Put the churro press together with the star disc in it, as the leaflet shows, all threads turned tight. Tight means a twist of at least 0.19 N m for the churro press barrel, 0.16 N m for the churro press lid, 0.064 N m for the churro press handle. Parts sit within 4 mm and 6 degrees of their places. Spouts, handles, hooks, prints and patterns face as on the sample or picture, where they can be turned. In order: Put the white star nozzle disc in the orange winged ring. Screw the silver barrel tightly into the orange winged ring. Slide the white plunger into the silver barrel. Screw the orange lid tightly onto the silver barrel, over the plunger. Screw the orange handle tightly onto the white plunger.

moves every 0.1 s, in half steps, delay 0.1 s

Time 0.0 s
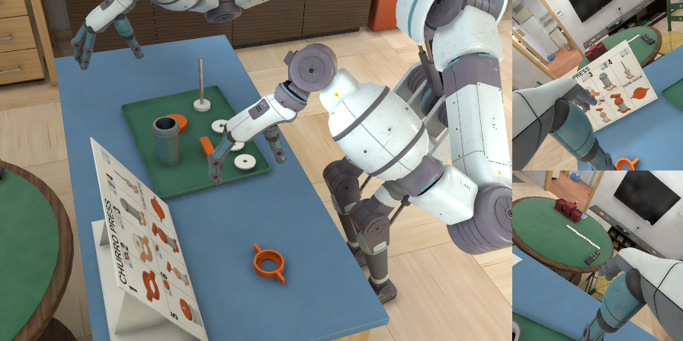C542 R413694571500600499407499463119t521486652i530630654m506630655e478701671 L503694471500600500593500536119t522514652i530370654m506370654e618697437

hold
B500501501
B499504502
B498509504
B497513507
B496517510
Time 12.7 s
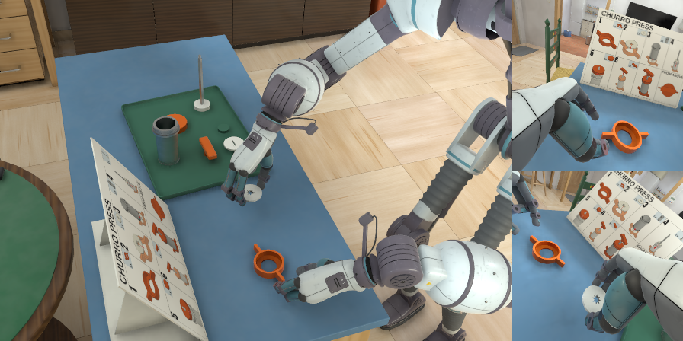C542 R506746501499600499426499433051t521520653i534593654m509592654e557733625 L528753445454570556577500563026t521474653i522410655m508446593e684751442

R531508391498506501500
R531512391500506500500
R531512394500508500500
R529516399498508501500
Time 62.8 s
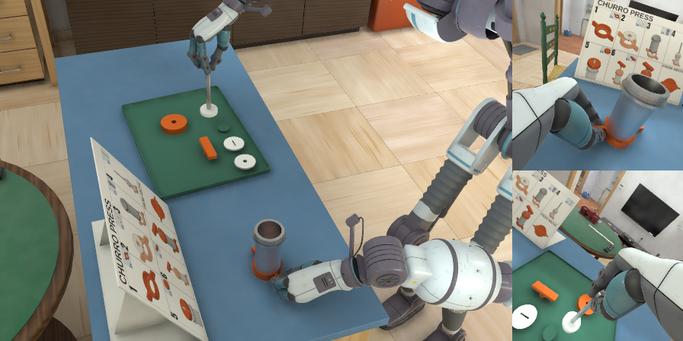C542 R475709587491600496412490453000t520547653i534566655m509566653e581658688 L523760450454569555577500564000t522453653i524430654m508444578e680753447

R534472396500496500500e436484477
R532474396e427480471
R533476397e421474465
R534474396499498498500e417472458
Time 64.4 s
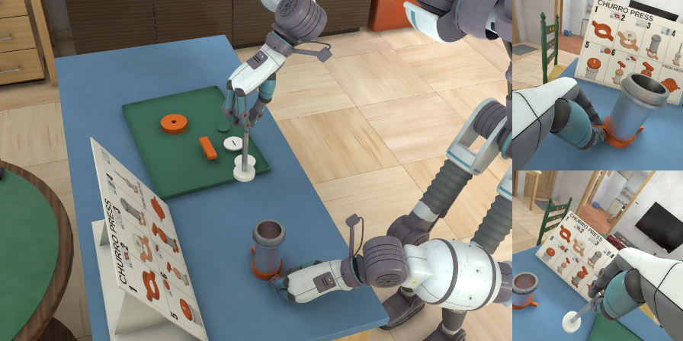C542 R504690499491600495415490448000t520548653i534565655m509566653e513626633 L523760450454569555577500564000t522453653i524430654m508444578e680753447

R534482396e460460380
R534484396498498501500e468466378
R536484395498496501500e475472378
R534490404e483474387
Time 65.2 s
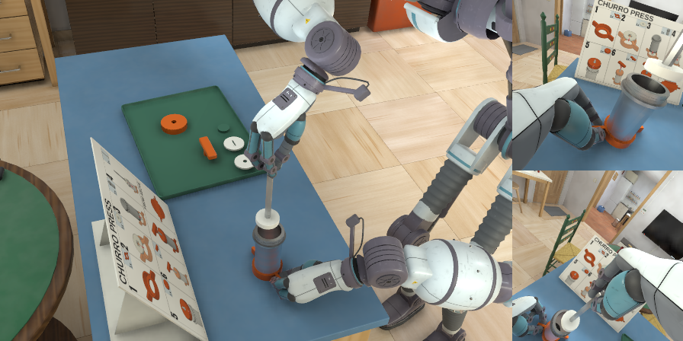C542 R516687460492600496417491445000t520548653i535565655m509566653e501615586 L523760449454569555577500564000t522453653i524430654m508444578e680753447

hold
hold
hold
R501504502497500499500
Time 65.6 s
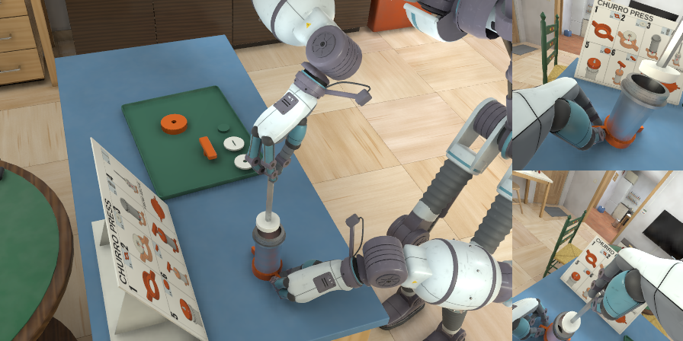C542 R517687459492600495417490445000t520548653i535565655m509566653e500615583 L523760450454569555577500564000t522453653i524430654m508444578e680753447

R502508503
R503510505497500499500
R502510503
R501510502
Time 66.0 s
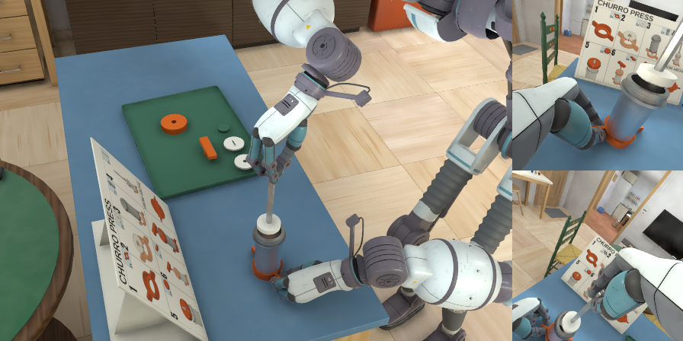C542 R517689460492599493417490446000t520548653i535565655m509566653e500617584 L523760450454569555577500564000t522453653i524430654m508444578e680753447

R503510501e498502501
R503512501
R500512500
R500510500
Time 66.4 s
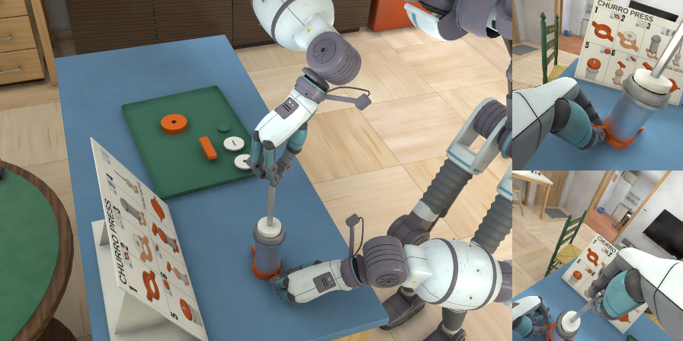C542 R517691460492599493417490445000t520548653i535565655m509566653e500618584 L523760450454569555577500564000t522453653i524430654m508444578e680752447

hold
hold
R500514500
R500534500e497512495
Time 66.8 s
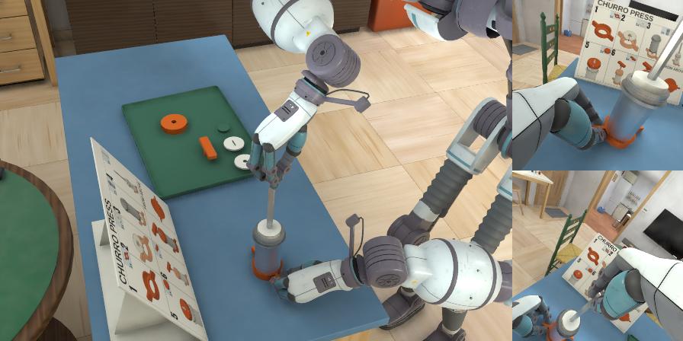C542 R517692460492599493417490445000t520548653i535565655m509566653e500618584 L523760450454569555577500564000t522453653i524430654m508444578e680752447

R500554500e495522491
R500564500e494530490
R502570499e493540488
R502570499e495538487 Lt501489497i502511497
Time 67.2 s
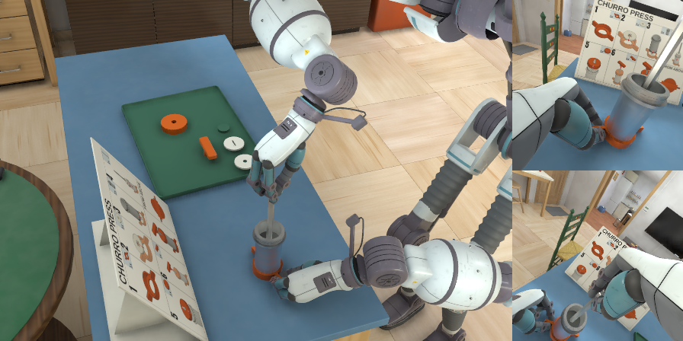C542 R517704460492599493417490445000t520548653i535565655m509566653e499623582 L523760450454569555577500564000t522453653i524430654m508444578e680753447

R502568499e494536490
R502556499e495530491
R501544502e498526492 Lt501489496
R500526500498500501500e500516496 Li502512496
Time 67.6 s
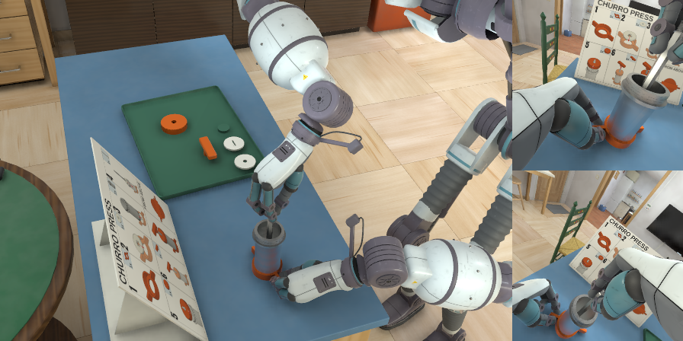C542 R518718460492599493417490445000t520548653i535565655m509566653e498631579 L523760450454569555577500564000t522453653i525430655m508444578e680753447

R500520500e499510498
R500518500 Lt501488496i502513495
R500508500
R500502500 Lt501487496
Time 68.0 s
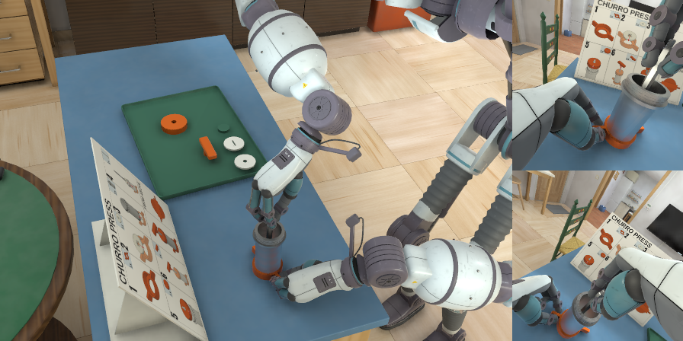C542 R518722460492599493417489446000t520548653i535565655m509566653e497634579 L523760450454569555577500564000t522453653i525430655m508444578e680753447

hold
hold
Rt502510497i498494498
R500498500500498500500t502501499i500503500m500505501
Rt501483500i502518501m500517501
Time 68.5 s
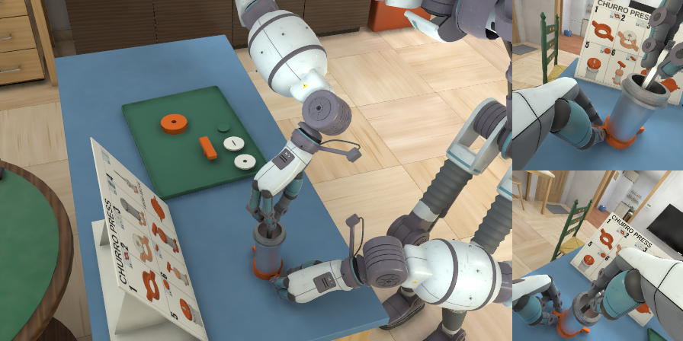C542 R518722460492599493417489445000t520548653i534566655m509566653e497634579 L523760450454569555577500564000t522453653i525430655m508444578e680753447

R500498500500500500500t501474501i500525500m500524501
Rt500472501i499522500m500526501
R500496500t500483500i498518499m500517500
R500484500
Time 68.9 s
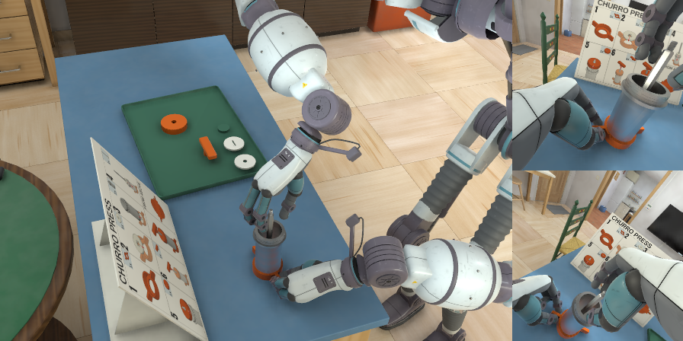C542 R518722460492599493417489445049t521522654i534590655m509593655e497634579 L523760450454569555577500564000t522453653i525430655m508444578e680753447

R500468500
R500454500e502474508
R502446499e502466511
R502452499e502470511
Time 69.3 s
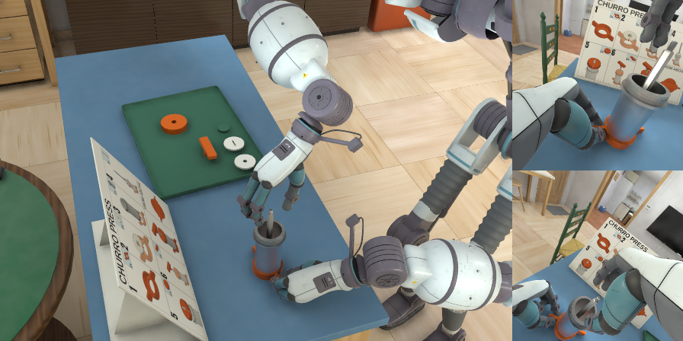C542 R517714460492599492417489445060t521518653i534598655m509598654e498631580 L523760450454569555577500564000t521453653i525430655m508444578e680753447

R501468502e503480505
R498482501
hold
hold
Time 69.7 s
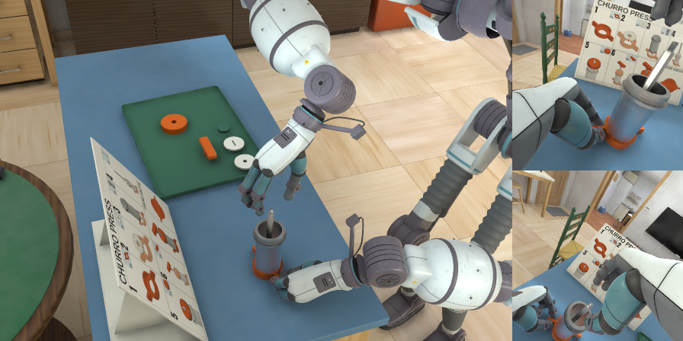C542 R518708460492599493417489445060t521518653i534598655m509598654e498626581 L523760450454569555577500564000t522453653i525430655m508444578e680752447

hold
R490504518500492500500t500499500i500501500m500501500
R478510538500486500500t500496500i500504500m500505500
R464518565501478497500t500492500i500508500m500508500e510510608
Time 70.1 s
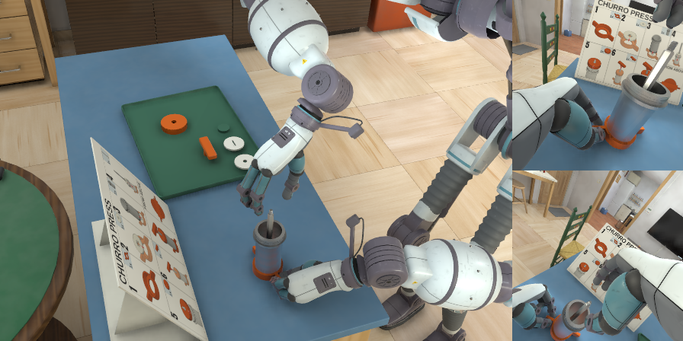C542 R516709462492599493419489442061t521517653i534599655m509598654e498627583 L523760449454569555577500564000t522453653i525430655m508444578e680753447

R454522583501472497500t500490500i500510500m500511500e520512630
R448524593501468497500t500489500i500511500m500511500e531516644
R446524597501466497500t500488500i500511500m500511500e541518645
R445526600501466497500t500490500i500509500m500509500e549514638
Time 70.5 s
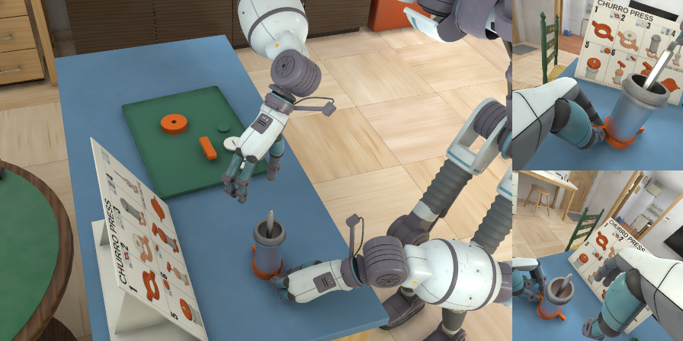C542 R507714479495600493433491427085t521506653i534611655m509611655e503630609 L523760450454569555577500564000t521453653i525430655m508444578e680753447

R445530600502466499500e552518625
R444526598502466499500e553514610
R444526598501466497500e552510592
R450526592501468497500
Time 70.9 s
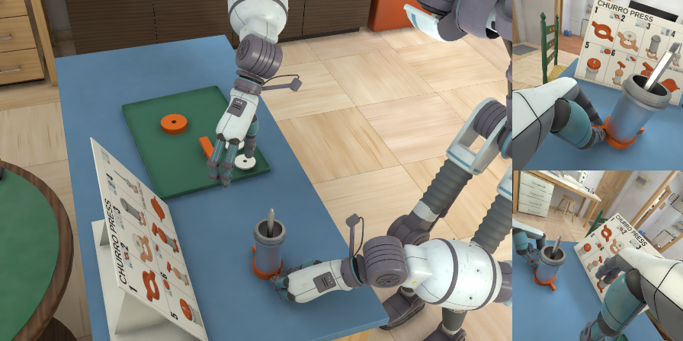C542 R496719500497600493453492412100t521497653i534618655m509618654e514632635 L523760450454569555577500564000t522452653i525430655m508444578e680753447

R452522584502470499500
R454524580504470500500
R455522577504470500500e534532543
R456524579502472499500e530534540
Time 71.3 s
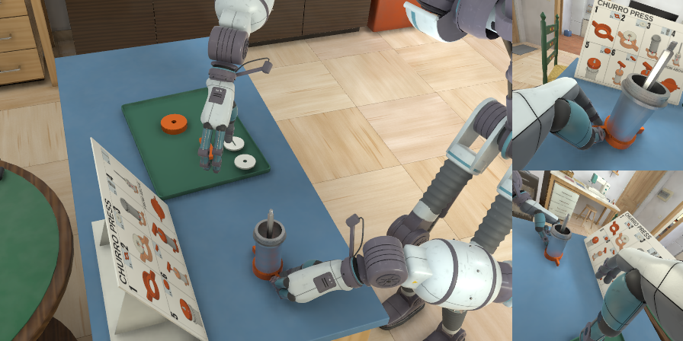C542 R485724518499600493474494404100t521497653i534618655m509618654e523636649 L523760450454569555577500564000t521453653i525430655m508444578e680753447

R453528590502470499500e528528532
R448526593503466501500e522522522
R447526596504464500500e513512513
R447530596504464500500e505508504
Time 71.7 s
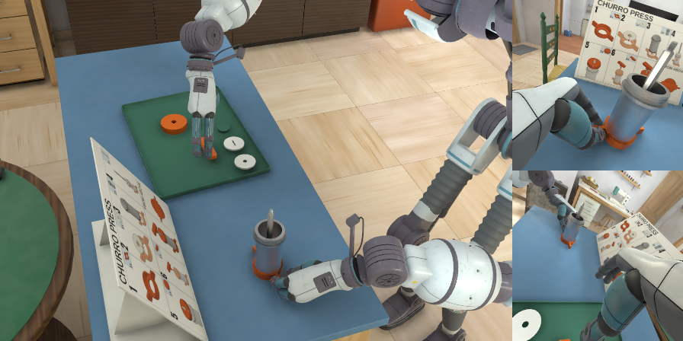C542 R475730537501600495497495400100t521497653i534618655m509618654e529642657 L523760450454569555577500564000t521452653i525430655m508444578e680753447

R446530594503464501500e495504496
R446530597503464501500
R446530597504464500500
R447532596504464500500
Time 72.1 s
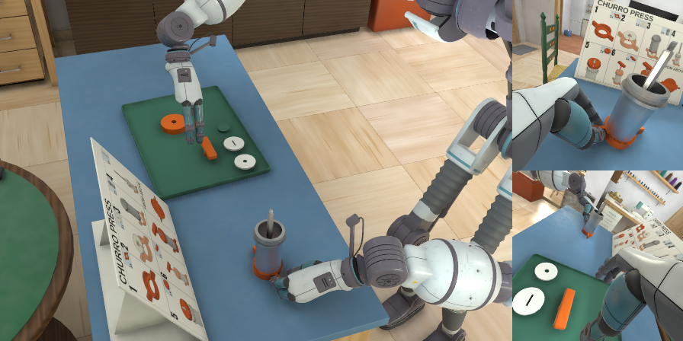C542 R464736558501600496523495403100t521497653i534618655m509618654e529643657 L523760450454569555577500564000t521452653i525430655m508444578e680753447

R446532594505464501500
R448534593505464501500
R451532587505464501500e466504457
R458532575505468501500e469504458
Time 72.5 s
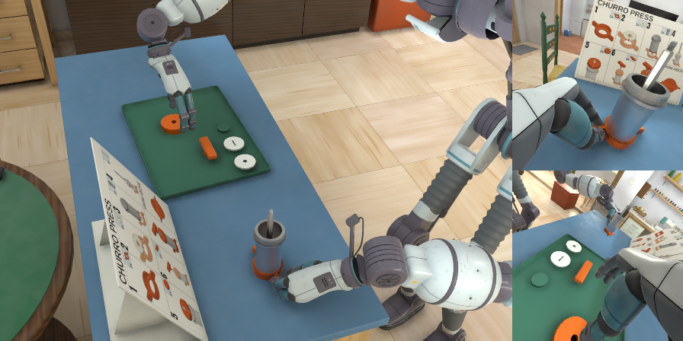C542 R453743578501600497547497412100t521497653i534618655m509618654e525645652 L523760450454569555577500564000t521452653i525430655m508444578e680753447

R469526553505476501500e474504464
R483524533505482501500
R490514515
hold
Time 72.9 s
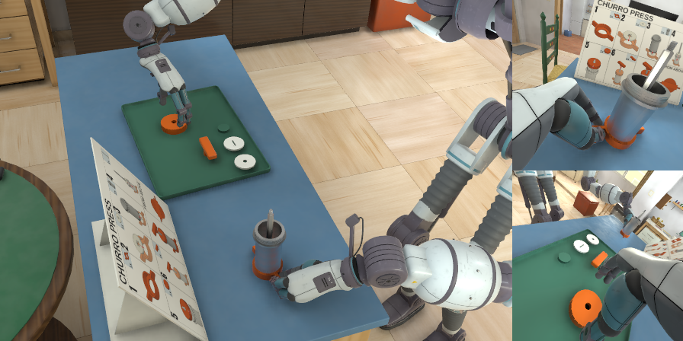C542 R447748588501600499561498421100t521497653i534618655m509618654e520647645 L523760450454569555577500564000t521452653i525430655m508444578e680753447

Lt503487496
hold
R502502499t500502500i500499500m500498500
R502514499t500505500i500496500m500495500
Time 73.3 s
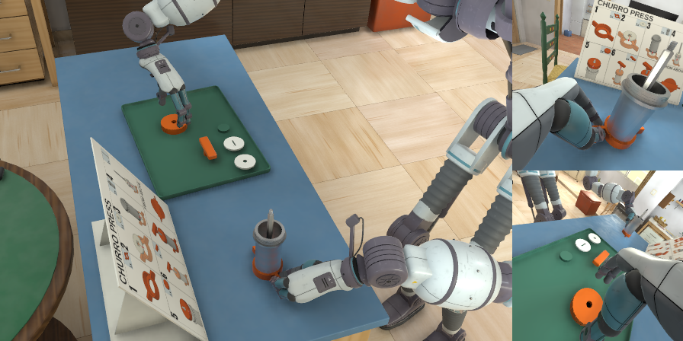C542 R447748589500600500561500421100t521497653i534618655m509618654e519647644 L523760450454569555577500564000t522452653i525430655m508444578e680753447

R502526499
R499536498t500504500i500496500m500495500
R499538498t500501500i500501500m500499500
R500534500t500507500i500497500m500496500
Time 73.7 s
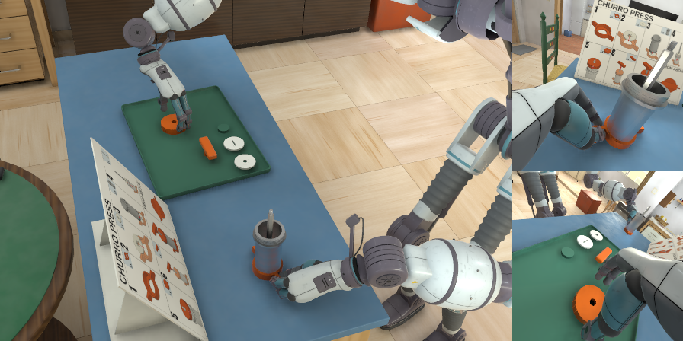C542 R447754588501600500561499421090t521503653i534614655m509613654e518648643 L523760450454569555577500564000t522453653i525430655m508444578e680753447

R501524502t500501500i500499500m500499500
R500512500t500502500i500499500m500498500
Rt500498500i500499500m500501500
Rt500499500
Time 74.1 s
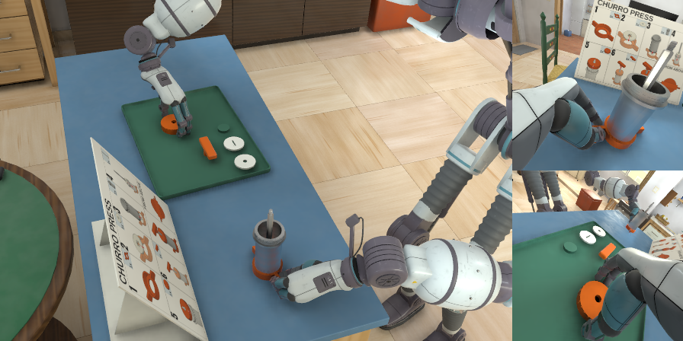C542 R447759588501600500561499421086t521506653i534613655m509611655e517651641 L523760450454569555577500564000t522453653i525430655m508444578e680753447

hold
Rt500501500i500499500m500498500
Rt500504500i500496500m500495500
Ri500496500
Rt500504500i500496500m500495500
Rt500504500i500496500m500495500
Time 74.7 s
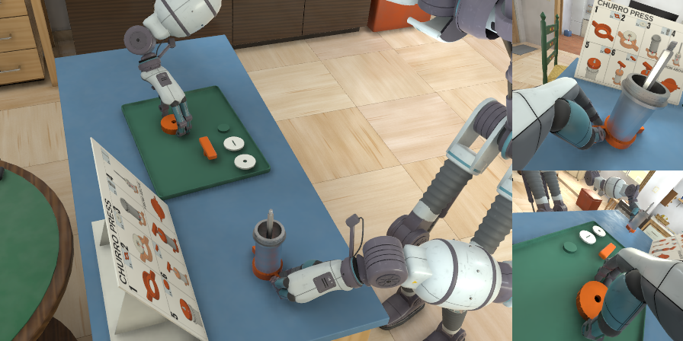C542 R447759588500600500561500421080t521508653i534609655m509608655e517651641 L523760450454569555577500564000t522453653i525430655m508444578e680753447

Ri500496500m500495500
Rt500504500i500495500m500495500
Rt500504500i500495500m500495500
Rt500499500i500495500m501500500
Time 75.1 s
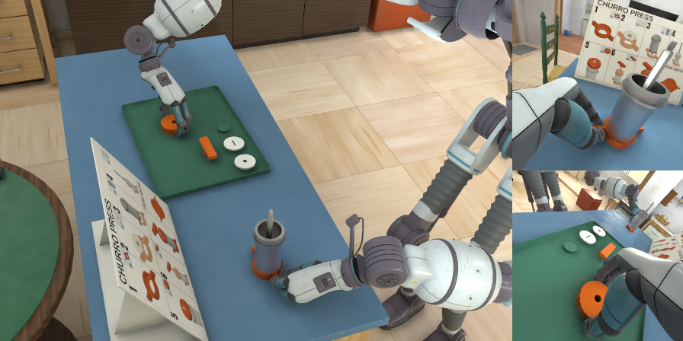C542 R447759588500600500561500421072t521511653i534604655m509603655e517651641 L523760450454569555577500564000t522453653i525430655m508444578e680753447

Rt500504500i500498500m500498500
Rt501515499i499495499m500493498
Rt501526497i499490499m500488497
R502496499502498499500t502527497i499488499m500488497
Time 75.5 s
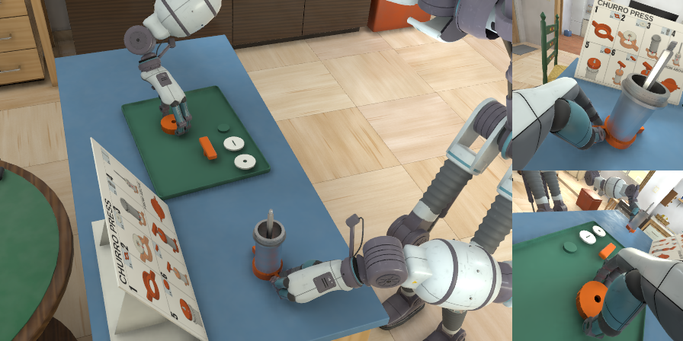C542 R447759588500600500561500421069t522512653i534602654m509601654e517651641 L523760450454569555577500564000t522453653i525430655m508444578e680753447

R503480494502492499500t501528497i499486499m500486498
R510460482500486500500
R521444460500478500500t501528496m500485497e498478501
R534438439500470500500e495476496
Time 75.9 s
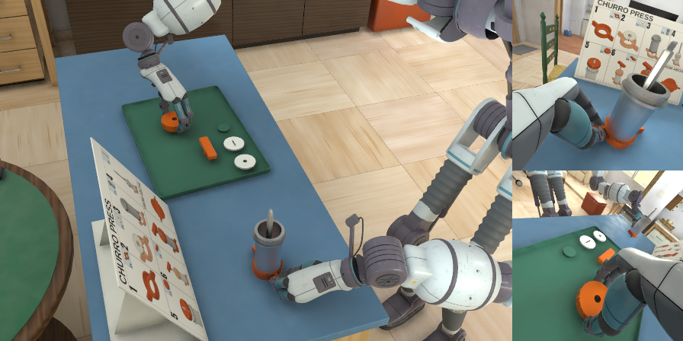C542 R448753586500600500567500425067t521513653i534601655m509600655e517649641 L523760450454569555577500564000t522453653i525430655m508444578e680753447

R543440419500468500500e491476489
R549448413501468497500e491480484
R550452408501468497500e486482476
R550456408501468497500e482486469
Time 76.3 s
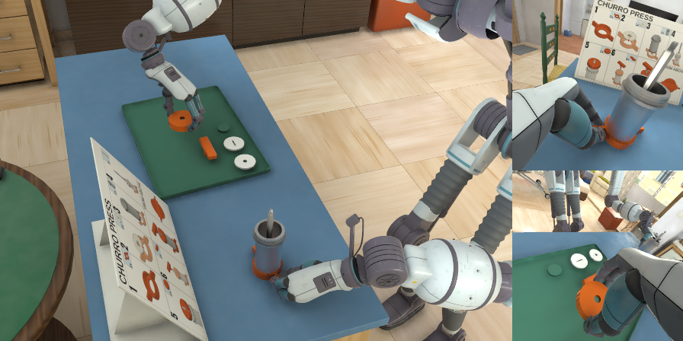C542 R458741569500600501582500443067t521513653i534601655m509600654e516644640 L523760450454569555577500564000t522452653i525430655m508444578e680753447

R549454406499468498500e478486462
R552456407499468498500e478482459
R552454407499468498500e474484452
R550452408499468498500e474484448
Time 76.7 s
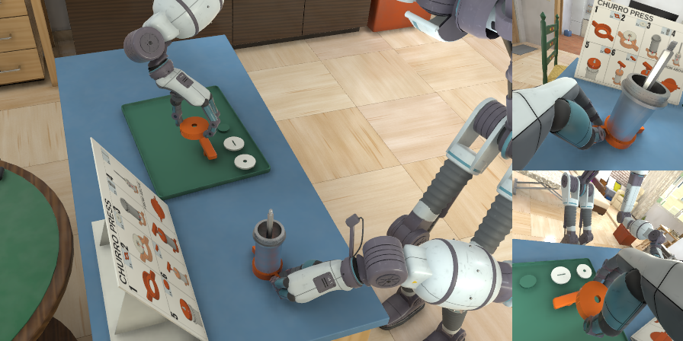C542 R468731549500600501593500464067t521513653i534601655m509600654e512641633 L523760450454569555577500564000t522453653i525430655m508444578e680753447

R551456410502468499500e474486443
R549450406500470500500e474476436
R553456409499470498500e475478434
R550452408499468498500e475476426
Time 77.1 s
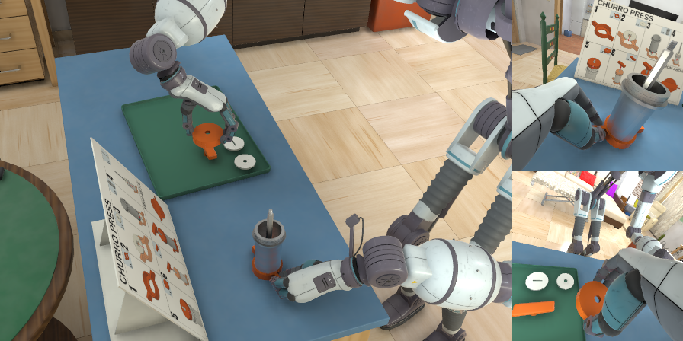C542 R479721530500600501599500487067t521513653i534601655m509600654e506637621 L523760450454569555577500564000t522452653i525430655m508444578e680753447

R551460410501468497500e476484419
R551456405499468498500e478480415
R553462404500468500500e482480413
R553468404500470500500t503528496m499486497e483484403
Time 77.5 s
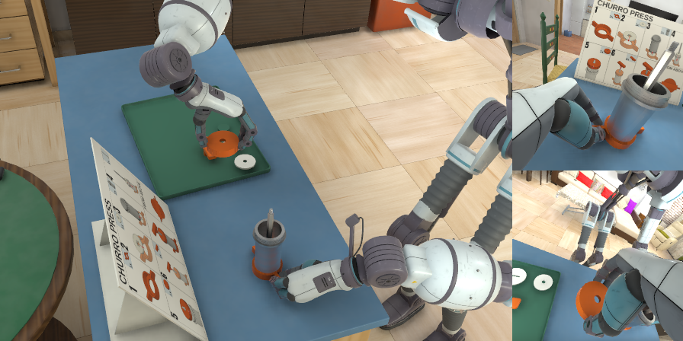C542 R490712510500600501599500511067t521513653i534601655m509600654e501632604 L523760450454569555577500564000t522452653i525430655m508444578e680752447

R552466402499470498500e487482399
R552474402499468498500e491486394
R553478401500468500500e496486391
R552482400500468500500e501490388
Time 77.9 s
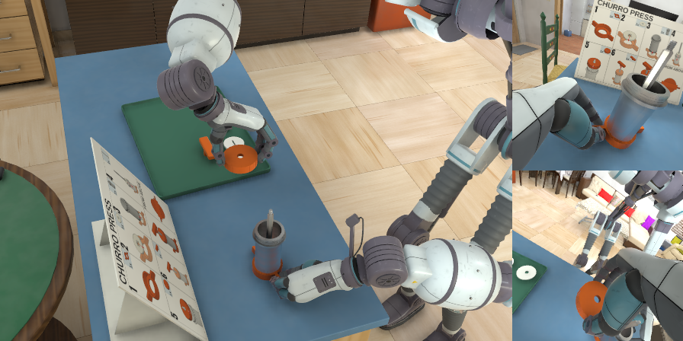C542 R501706489500600501594499534067t522513653i534601655m508600654e498629583 L523760450454569555577500564000t522452653i525430655m508444578e680753447

R554488399500468500500e507496385
R551494401498468501500e512500382
R548506407498466501500e518500388
R541518420500468500500e520508400
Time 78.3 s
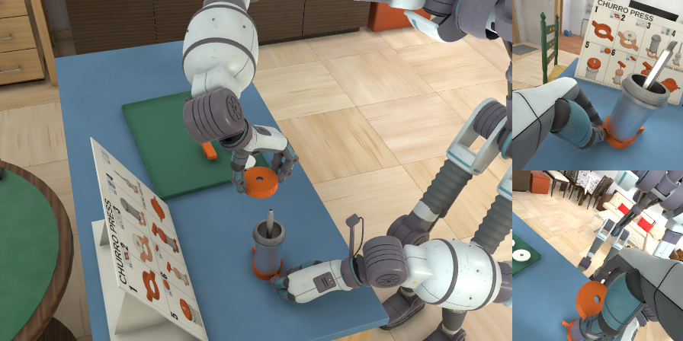C542 R512704468500600501583499555067t522513653i534601655m508600654e499627559 L523760450454569555577500564000t522452653i525430655m508444578e680753447

R526528450500474500500e515516431
R512528477498482501500e508514463
R504518495t501528496e503506489
hold
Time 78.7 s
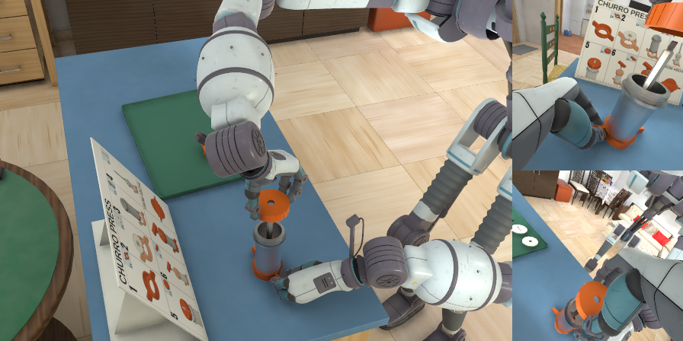C542 R517710458500600501573499569067t522513653i534601655m508600654e502630543 L523760449454569555577500564000t522452653i525430655m508444578e680753447

hold
hold
R499510503496500498500
R500522507494500497500
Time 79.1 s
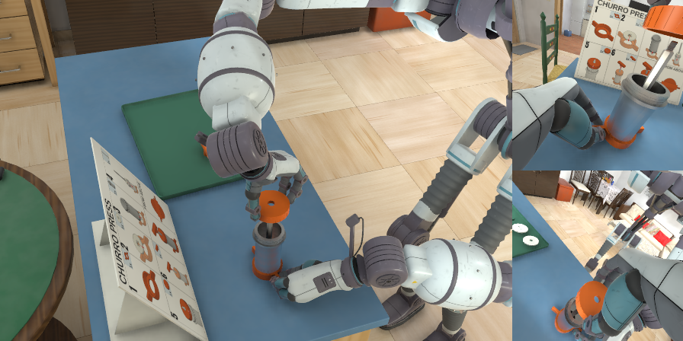C542 R517710458500600501573500569067t522513653i534601655m508600654e502630543 L523760450454569555577500564000t522452653i525430655m508444578e680753447

R500530507494500497500
R499530505
R499532503t500528496m501487497e499512498
R500536500e500512493
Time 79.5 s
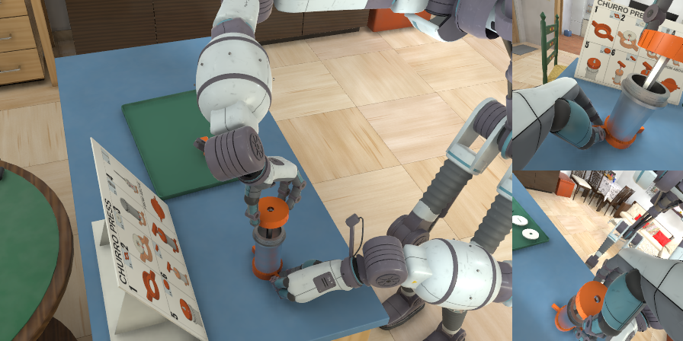C542 R517716460502600497573501569067t522513653i534601655m508600654e501634545 L523760450454569555577500564000t522452653i525430655m508444578e680753447

R502538499e501516497
R501540502e500522500
R499532503e500516500
R500522500
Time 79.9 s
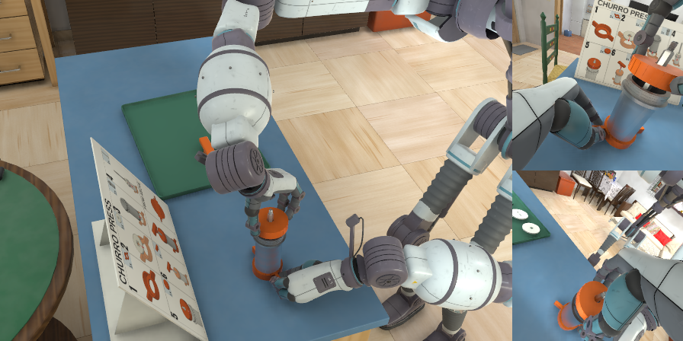C542 R517724460502600497573501569067t521513653i534601655m509600654e501637544 L523760449454569555577500564000t522452653i525430655m508444578e680753447

R500514500
R500512500
hold
hold
